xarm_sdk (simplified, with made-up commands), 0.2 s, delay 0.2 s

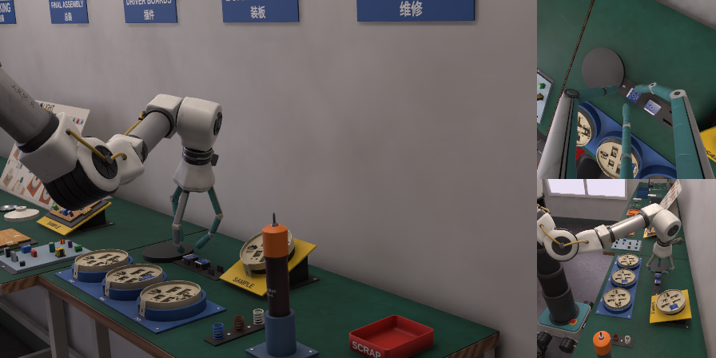R 578 70 827, -2 32 -95, 6 -95 -32, 36, tips 0 -25 199, 21 12 199, -21 12 200. Camera -186 -1420 1344, 54 81 -23, 83 -56 -6
arm.set_servo_cartesian([577.9, 70.5, 826.7, -161.5, 0.0, 3.6])
arm.set_gripper_position(175)
arm.move_thumb(0.0, -24.6, 199.4)
arm.move_index(21.1, 12.0, 199.4)
arm.move_middle(-21.1, 12.4, 199.7)

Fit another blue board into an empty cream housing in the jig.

arm.set_servo_cartesian([578.5, 68.8, 810.3, -161.2, -0.2, 3.5])
arm.set_gripper_position(178)
arm.move_thumb(0.0, -24.8, 199.5)
arm.move_index(21.6, 12.1, 199.4)
arm.move_middle(-21.5, 12.5, 199.6)
